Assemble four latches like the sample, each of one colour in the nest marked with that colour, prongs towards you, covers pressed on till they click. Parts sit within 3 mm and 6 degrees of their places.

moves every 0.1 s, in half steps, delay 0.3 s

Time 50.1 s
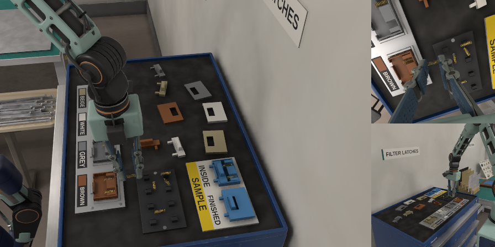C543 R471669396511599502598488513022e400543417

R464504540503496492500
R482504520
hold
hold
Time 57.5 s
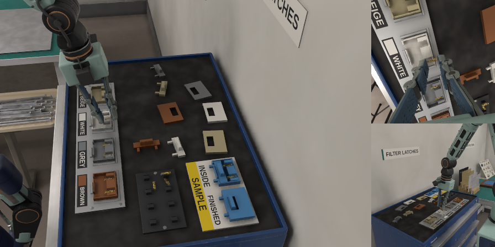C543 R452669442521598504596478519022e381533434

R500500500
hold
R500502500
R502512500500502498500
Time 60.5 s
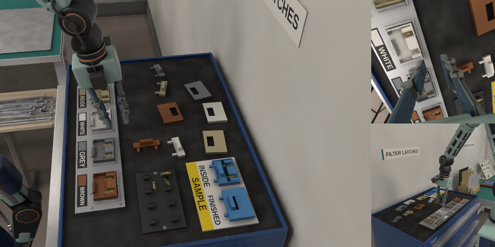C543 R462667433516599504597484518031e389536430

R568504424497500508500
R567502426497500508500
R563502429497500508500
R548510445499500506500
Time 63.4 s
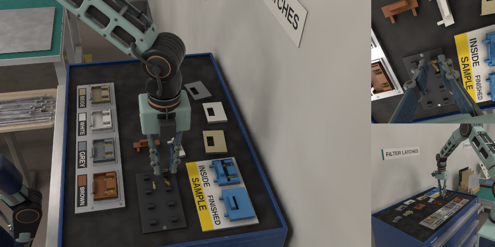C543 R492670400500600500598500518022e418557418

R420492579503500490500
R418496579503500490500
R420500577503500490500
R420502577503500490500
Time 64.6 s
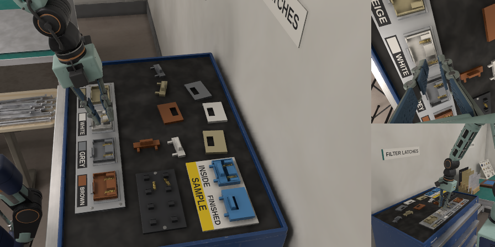C543 R451669440524597504595476519022e380533433

R500510500502502500500
R500520500
R500518500
R500510500
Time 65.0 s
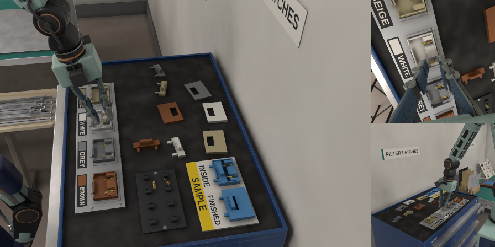C543 R450670440523597504595476518022e379533433

hold
R500500500500500500505
R500500500
hold
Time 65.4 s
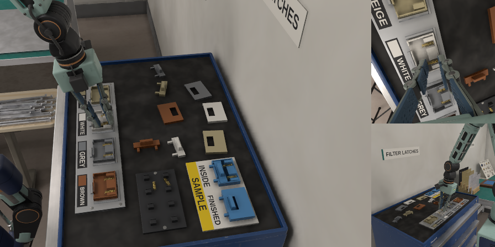C543 R450673440523597504596476517022e382534433

hold
hold
R502500500
R504500500
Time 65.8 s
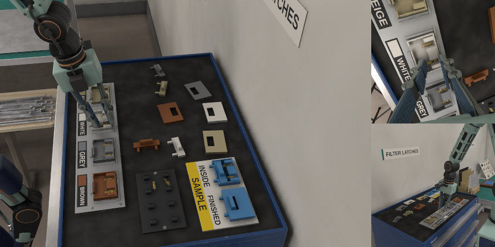C543 R450673440523597504596476517027e382534433

R504500500
hold
hold
R496486500
R496472498500502500504
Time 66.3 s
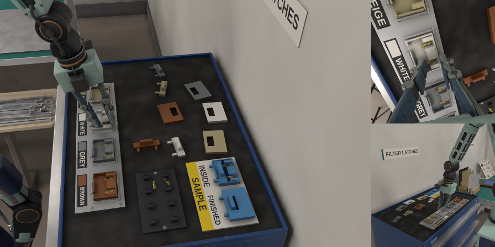C543 R451673440523597504596476517027e383534433

R501472492502512502500
R510484483504522502500
R523494471504530502500
R528498463504536502500
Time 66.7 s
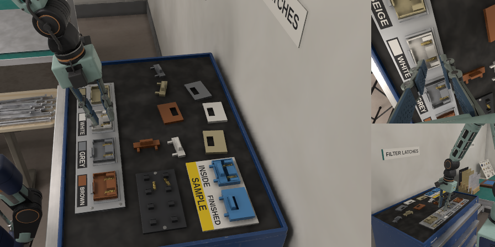C543 R450669440524597504596476516031e380533433

R532498458504538502500
R532500460504536502500
R532500458504538504500
R532500458504538504500
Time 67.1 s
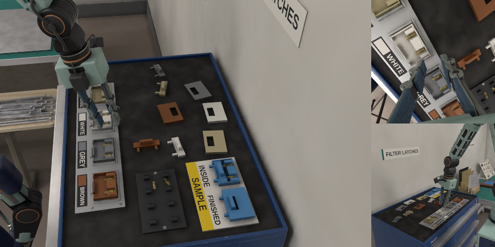C543 R455668433523597502597477492031e381533433

R532500458504536504500
R532500460504536504500
R532500458504538504500
R532500460504538504500
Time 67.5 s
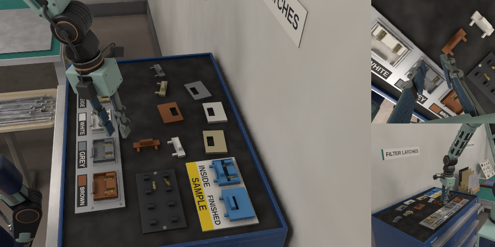C543 R462667424520598500591481464031e387535431

R532502458504536504500e537516504
R532500458505538506500e539518504
R532500460503536506500
R532500458503538506500
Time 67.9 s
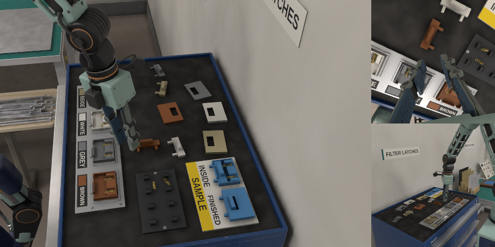C543 R469667415517599498578486439031e394538430

R530502461505536506500
R532502460505536506500
R532504458503536508500
R530506461503536508500
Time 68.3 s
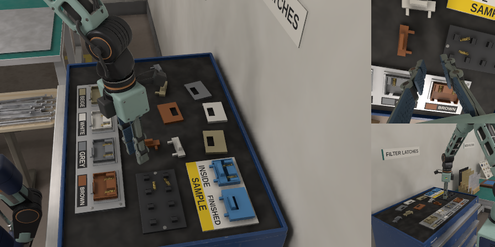C543 R476667406511599497558491419031e403543430

R530508463505536508500
R528508463505536508500
R523510469503530506500
R514512482500524504500
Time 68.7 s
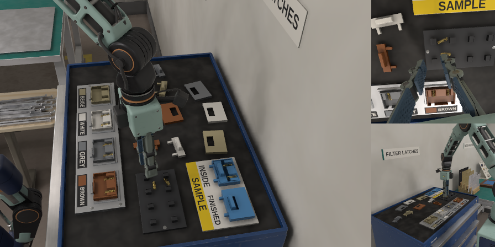C543 R483668398505600498535497406031e412549428

R507508491500514502500
hold
hold
hold
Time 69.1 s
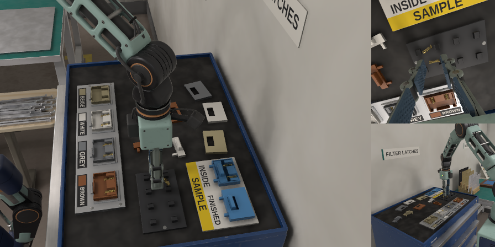C543 R487671392500600500514500401031e420556426

R500506500500502500500
R500512500500506500500
R500516500
R500516500
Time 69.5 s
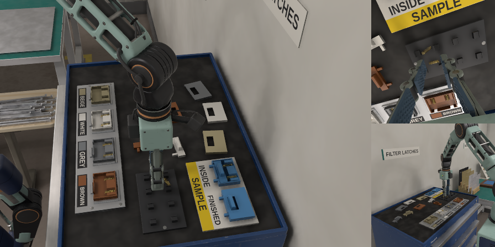C543 R488671392500600500513500401031e420557426

R500512500
R500506500
R500502500
hold
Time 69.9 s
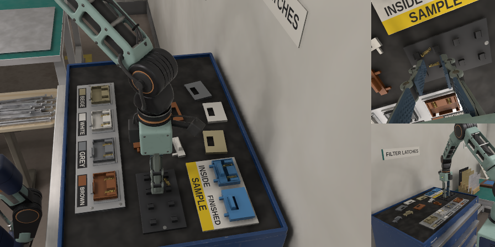C543 R488674392500600500511500401031e421558426

R500500500500500500489
hold
hold
hold
hold
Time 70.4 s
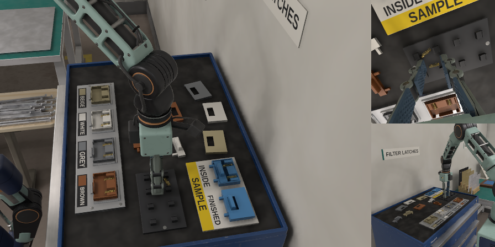C543 R488675392500600500511500401031e422558425

hold
R500486500
R498474502500502500500
R493476513500512498500
R483488532502522498500
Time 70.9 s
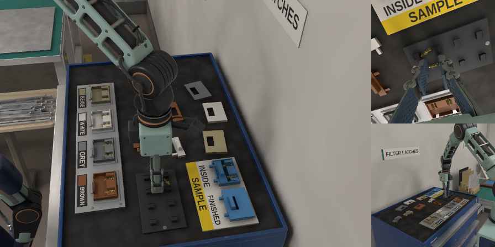C543 R488675392500600500511500401022e422558425

R474492555502530496500
R463494568501536494500
R460492577501538494500
R458492579504538496500
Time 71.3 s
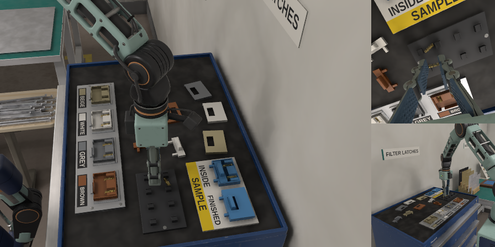C543 R486670395501600501502501400022e418555428

R460494577504538496500
R460496577506538495500
R460496577506538495500
R458496577506538495500
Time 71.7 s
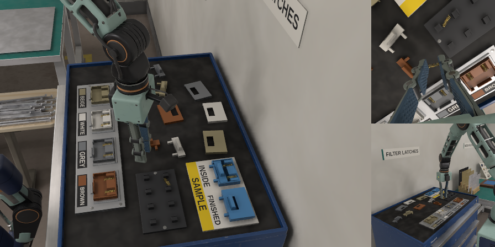C543 R478669411506600501475502403022e409546437

R458496579506538495500
R460498579506538495500
R460500577506538495500
R460500577508536497500
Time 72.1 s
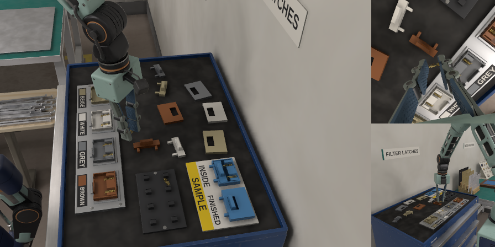C543 R469668428510599502448507415022e398540444

R460500577508536497500
R460502579510538495500
R460502577510538495500
R458502577510538495500
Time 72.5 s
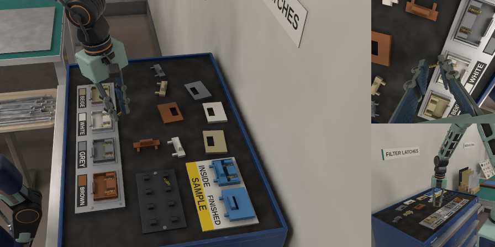C543 R460668445515599503427512433022e388537449

R460502575510538497500
R463504570510536497500
R472504555508532497500
R480504538506524497500
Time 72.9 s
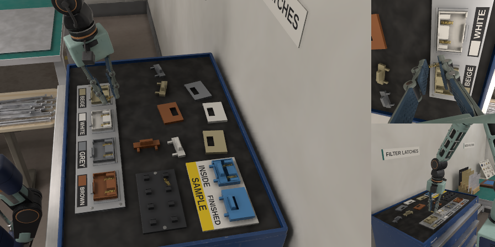C543 R451668462519598504412519457022e379535452

R490502519504514500500
hold
R500500500
hold
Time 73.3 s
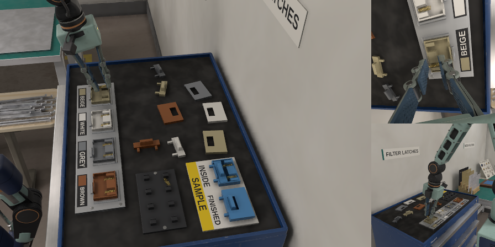C543 R444669474523597504405523479022e373534456

R500502500
R500512500502502500500
R500520498502504500500
R500518498502504498500
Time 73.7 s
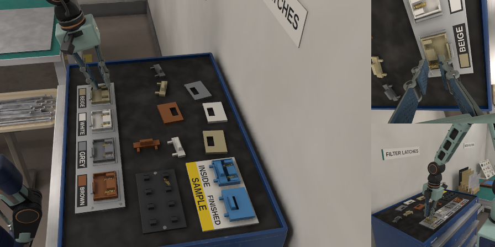C543 R444669474523597504404523482022e373534456

R500510500
R500504500500500500500
R500502500500500500505
R500500500500500500500
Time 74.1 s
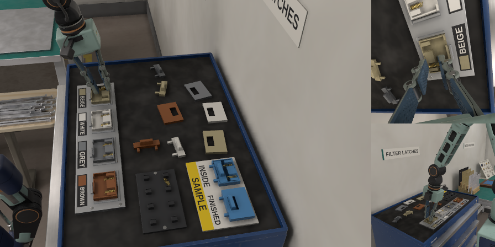C543 R444672474523597505404524484022e375535457

hold
hold
hold
R502500500
